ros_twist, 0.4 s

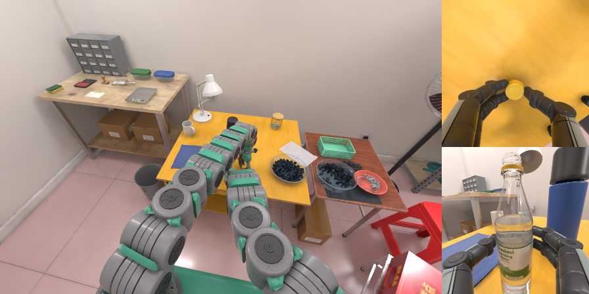R 830 171 105, 87 50 0, 50 -87 0, 48, tips 0 -34 145, 12 31 146, -12 31 146. L 795 -1 30, -1 0 -100, -82 -58 0, 21, tips 0 20 145, 12 -19 146, -12 -17 146. Camera 31 14 942, 70 13 -70, 17 -98 0

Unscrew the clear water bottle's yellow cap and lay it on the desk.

right_twist: {linear: {x: 0.000, y: 0.000, z: 0.000}, angular: {x: 0.00, y: 0.00, z: 0.00}}
right_gripper: {position: 0.033}
right_thumb: {thumb_x: 0.000, thumb_y: 0.000, thumb_z: 0.000}
right_index: {index_x: 0.000, index_y: 0.000, index_z: 0.000}
right_middle: {middle_x: 0.000, middle_y: 0.000, middle_z: 0.000}
left_twist: {linear: {x: -0.001, y: 0.001, z: -0.028}, angular: {x: 0.00, y: 0.00, z: 0.00}}
left_gripper: {position: 0.006}
left_thumb: {thumb_x: 0.000, thumb_y: 0.019, thumb_z: 0.013}
left_index: {index_x: 0.000, index_y: -0.013, index_z: 0.008}
left_middle: {middle_x: 0.000, middle_y: -0.013, middle_z: 0.007}
